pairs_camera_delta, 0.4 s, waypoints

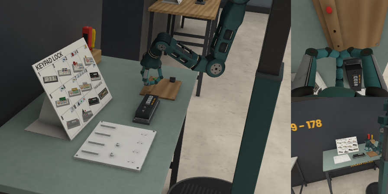R 16 -58 1859, -9 91 40, 58 38 -72, 4, tips 0 -10 136, 9 5 136, -9 5 136. Base. Camera 744, 9 -91 -40

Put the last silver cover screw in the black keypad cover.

position x=+10 y=+16 z=-65 rotation rx=+2.6 ry=-28.7 rz=-12.9 grip=-4 thumb thumb_x=+0 thumb_y=+3 thumb_z=-2 index index_x=-3 index_y=-2 index_z=-2 middle middle_x=+3 middle_y=-2 middle_z=-2 | base forward=+0 left=+0 turn_left=+0.0
